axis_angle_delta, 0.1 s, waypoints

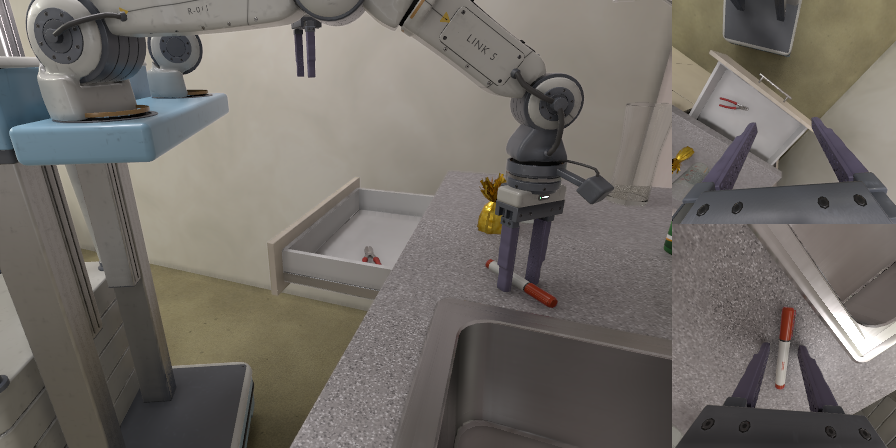R 856 -305 836, 1 -3 -100, -95 -30 0, 41. L 561 270 1107, 0 0 -100, -30 95 0, 80. Camera 564 -784 1128, 6 92 -38, 100 -7 -2

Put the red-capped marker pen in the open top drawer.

right position: 0.0 0.0 0.2; gripper: 0.1
left position: 0.0 0.0 0.0; rotation: -0.62 0.35 -0.70 0.5
